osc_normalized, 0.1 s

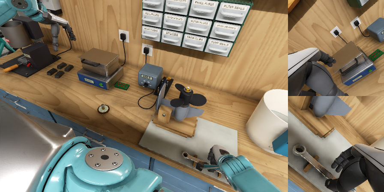R 320 -520 46, 0 0 -100, 99 -13 0, 29, tips 15 25 124, 21 69 126, 4 69 125. L 521 200 341, 0 0 -100, -100 0 0, 96, tips 15 12 123, 21 -106 124, 4 -106 125. Base. Camera 1 -316 643, 70 19 -69, 29 -96 4

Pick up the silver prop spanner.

[0.000, 0.000, -0.023, 0.000, 0.000, 0.000, 0.38, 0.000, 0.000, 0.000, 0.000, 0.000, 0.000, 0.000, 0.000, 0.000, 0.000, 0.000, 0.000, 0.000, 0.000, 0.000, -1.00, 0.000, 0.000, 0.000, 0.000, 0.000, 0.000, 0.000, 0.000, 0.000, 0.000, 0.000, 0.000]
